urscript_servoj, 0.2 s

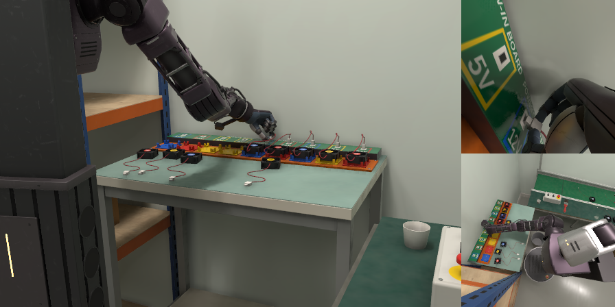R joints 33 21 -21 59 -25 -60 25, 595 -377 32, -7 -63 -78, 97 -24 11, 4, tips 15 26 90, 15 48 92, 6 37 54, -9 36 48, -19 35 44. Torso joints 730. Base. Camera -884 -584 379, 94 22 -25, 22 -98 -3
servoj([0.5719, 0.3648, -0.3595, 1.0252, -0.4352, -1.0485, 0.4326])
rq_move(243)
set_thumb([0.015, 0.026, 0.090])
set_index([0.015, 0.048, 0.092])
set_middle([0.006, 0.037, 0.054])
set_ring([-0.009, 0.036, 0.048])
set_little([-0.019, 0.035, 0.044])
set_torso([0.730])
set_base([0.000, 0.000, 0.0000])

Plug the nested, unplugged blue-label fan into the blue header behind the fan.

servoj([0.5732, 0.3630, -0.3609, 1.0216, -0.4366, -1.0473, 0.4343])
rq_move(255)
set_thumb([0.016, 0.033, 0.087])
set_index([0.016, 0.041, 0.088])
set_middle([0.006, 0.038, 0.054])
set_ring([-0.009, 0.036, 0.047])
set_little([-0.018, 0.035, 0.044])
set_base([0.000, 0.000, 0.0005])
